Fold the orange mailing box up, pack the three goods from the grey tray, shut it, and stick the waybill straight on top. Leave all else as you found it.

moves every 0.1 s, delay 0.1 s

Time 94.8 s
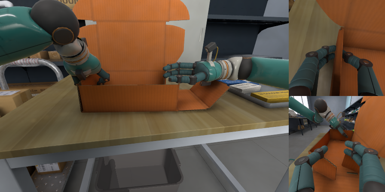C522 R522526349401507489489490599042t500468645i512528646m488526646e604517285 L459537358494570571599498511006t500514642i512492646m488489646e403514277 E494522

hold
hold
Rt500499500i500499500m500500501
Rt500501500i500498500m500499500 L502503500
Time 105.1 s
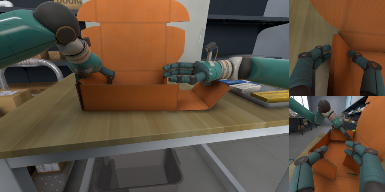C522 R522526349401507489489489599044t500467645i512529647m488527646e604517285 L460536363499569572600498504043t500539645i512478646m488479647e405517277 E494522

Li500504500m500505500
Li500504500m500505500
Rt500499500i500499500m500501500 Li500504500m500505500
Li500504500m500500499
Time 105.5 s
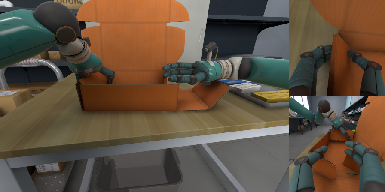C522 R522526349401507489489489599043t500468645i512529647m488527646e604517285 L460536363499569572600498504039t500539645i512483646m488483647e405517277 E494522

L500501500i500504500m500500499
Rt500499500 Li500501500
Lt500492499i500504498m500508498
Lt500484497i500510496m500513496
Rt500498500 Lt500478495i500515494m500517494
Ri500501500 Lt500484496m500516494
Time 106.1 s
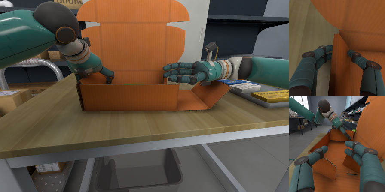C522 R522526349401507489489489599043t500468645i512528647m488527646e604517285 L460537363499569572600498504031t500534645i512485645m488486646e405517277 E494522

Lt500487497i500515495m500519493
Rm500502501 L503502500i500515495m500519493
L503503500t500488497
Rt500499500i500499499m500501500 Lt500486497
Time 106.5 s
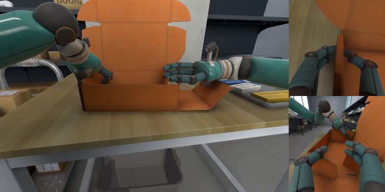C522 R522526349401507489489490599043t500468645i512529647m488527646e604517285 L460537363499569572600498504016t500526643i512493644m488492645e405517277 E494522

Ri500499500 Lt500486496
Li500512495m500516493
Rt500499500
Ri500499500 Lt500494503
hold
Lt500493502
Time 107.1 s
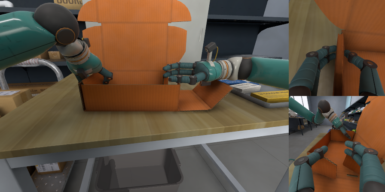C522 R522526349401507489489490599043t500468645i512528647m488527646e604517285 L460537363499569572600498504016t500526645i512493645m488492646e405517277 E494522

Lt500491500i500511495
Rt500498501i500501500 Lt500491500m500515493
hold
Lt500491500
Rt500498500m500502500
Rt500497500
Ri500501500
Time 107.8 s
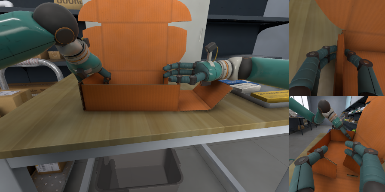C522 R522526349401507489489490599043t500468645i512529646m488528646e604517285 L460537363499569572600498504017t500527650i512494645m488493646e405517277 E494522

Rt500498500
Rt500499500i500499500m500500501
Rt500501500i500498500
Rt500501500i500497499m500499500 L502504500
Ri500498500 L502506500
Rt500499500i500500499m500500499 L503508500
Rt500498500i500501500m500501500 L503509500
Rt500497500i500502500 L503510500
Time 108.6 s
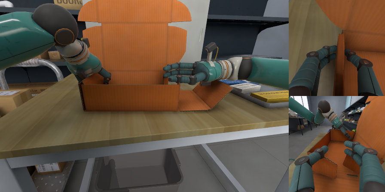C522 R522526349401507490489489599041t500469645i512527646m488527646e604517285 L460537363499569573600498504017t500527650i512494645m488493646e405518276 E494522

L503512500
Rt500497501m500502501 L503513500
L503514500
Rm500501500 L503514500
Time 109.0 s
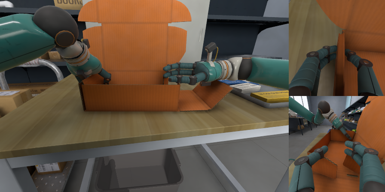C522 R522526349401507490489490599042t500468645i512528646m488527646e604517285 L460537363499568573600497504016t500527650i512494644m488494645e405518276 E494522

Rt500498500 L503514499
L503514499
Rt500497500m500501500
hold
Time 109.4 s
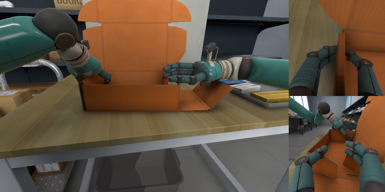C522 R522526349401507489489490599043t500468645i512528646m488528646e604517285 L460538363499568573600497504017t500528650i512495644m488494645e405519276 E494522

hold
R501499500i500502500m500502500
R501493501t500494501i500506501m500507501
R502489504t500491501i500511501m500512501
R502488506t500492500i500512500m500512500
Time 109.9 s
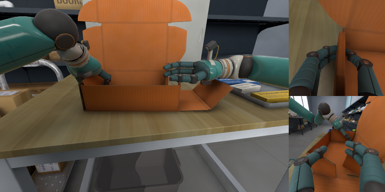C522 R522524349401507490489489599050t500464646i512531646m488531647e605516286 L460538363499568573600497504017t500528650i512494644m488494645e405519276 E494522

R502492505
Ri500505500
Rm500502500
hold
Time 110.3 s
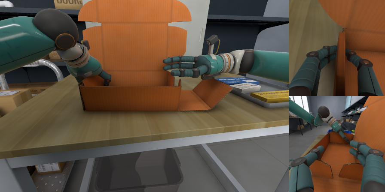C522 R523521350401507490489489599067t500457646i512541646m488541646e605515286 L460538363499568573600497504017t500528650i512495644m488494645e405519275 E494522

hold
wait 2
R500502502
hold
hold
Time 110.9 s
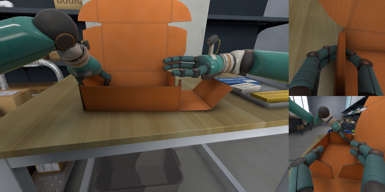C522 R523522350401507490489489599068t500457645i512542647m488542647e605515286 L460538363499568573600497504017t500528650i512495644m488494645e405519275 E494522

hold
R501504502500505500500t500493500i500507500m500507500
R502508503500509500500
R502511501500507500500
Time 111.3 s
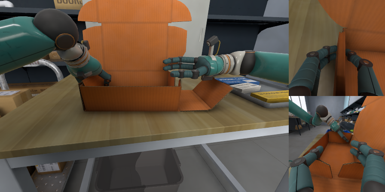C522 R523523351400507496495489599077t500452646i512547647m488546647e607517284 L460538363499568573600497504017t500528650i512495644m488494645e405519275 E494522

R501511500
R500508500
hold
R500506500t500498500
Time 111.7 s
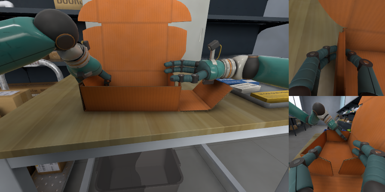C522 R523525351400507499498489599080t500451646i512549647m488548647e607518282 L460538363499568573600497504017t500528650i512495644m488494645e405519276 E494522

hold
Rt500505500i500496500m500496500 Lt500492499i500508497m500511495
R500507499t500510500i500488500m500489500 L504509500t500497500i500503499m500504499
R500508498t500505500i500494500m500494500 L505506501498501501500t500501500i500499500m500499500
R500509498t500504500i500496500m500494500 L505503502t500502499i500498500m500498500
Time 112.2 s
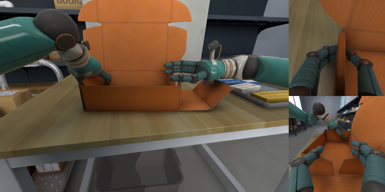C522 R523525351400507499498489599069t500458646i512543647m488545646e607518282 L460539363499569573600497504019t500529650i512494645m488493646e405519276 E494522

R500510497t500509499i500493500m500489500 L505500502t500503499i500498499m500498499
R500511497t500513498i500490499m500485499 L505497503499501500500t500504499i500497499m500498499
R500511496499500500500t500512498i500489499m500485499 L504496503t500504497i500486501m500486500
R500510497t500507499i500491499m500489499 L502496502500501500500t500504496i500479501m500479500
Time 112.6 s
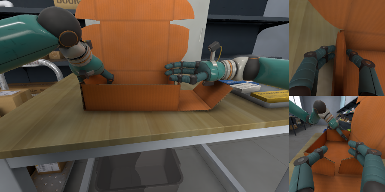C522 R523526350400507499498488599048t500470644i512535646m488536646e607518281 L461538363500570572600498502029t500534650i512488645m488487646e406518277 E494522

Rt500499501i500497500m500496500 Lt500500495i500478501m500479499
Rt500494501i500501500m500500501 Lt500498496i500488501m500490500
Rt500492501i500504500m500502500 Lt500495496i500498500m500499500
Rt500492501i500504500m500503500 Lt500495498i500503500m500503501
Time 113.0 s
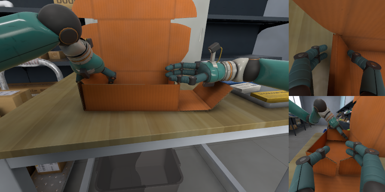C522 R523526350400507499498488599041t500473644i512530646m488532646e607519281 L462537364500570572600498501051t500535644i512468646m488468646e406518277 E494522

Rt500493501i500504500m500503500 Lt500495499
Rt500493501 Lt500495500
Rm500502500 Lt500496501
Rt500494501i500502501 Lt500496501
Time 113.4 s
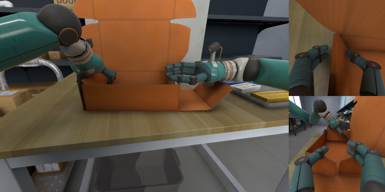C522 R523526350400506499498489599047t500469644i512534646m488534646e607519281 L462537364500570572600498501044t500532643i512470646m488470647e406518277 E494522

Lt500497501
Rt500494501m500502501
Lt500498501
L500501501t500500501i500504500m500504500
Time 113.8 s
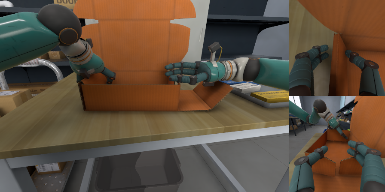C522 R523526350400506499498489599051t500468645i512536647m488536647e607519281 L462537364500570572600498501042t500530645i512471646m488471647e406518277 E494522

L500501502t500501501m500505500
Lt500502500i500504500m500505500
L501502502i500504500m500505500
L501502503i500504500m500505500
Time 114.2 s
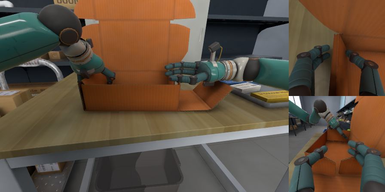C522 R523526350400507499498489599052t500467645i512536647m488537647e607519281 L462537364500570572600498501039t500531646i512474646m488475647e406518277 E494522

Li500504500m500505500
L500501502500501500500i500504500m500505500
Li500504500m500505500
Li500504500m500505500
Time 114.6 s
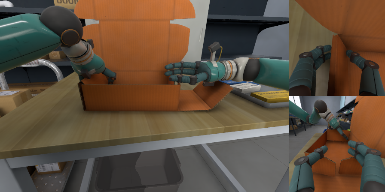C522 R523526350400507499498489599052t500467645i512536647m488537647e607519281 L462538365501570572600498500035t500532645i512480646m488482647e407518278 E494522

L500501501i500504500m500505500
Li500504500m500501500
Li500504500
Li500504500
Lt500496499i500502499m500505498
Lt500487497i500508497m500512496
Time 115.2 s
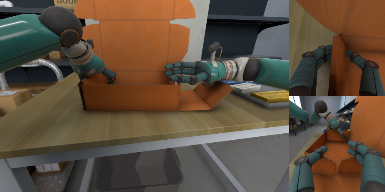C522 R523526350400507499498489599052t500467645i512536647m488537647e607519281 L462538365501570572600498501032t500532645i512484647m488483647e407518278 E494522

Lt500479494i500514494m500517493
Lt500480494i500515494m500517493
Lt500485496i500515495m500519493
Lt500492498i500514495m500518493
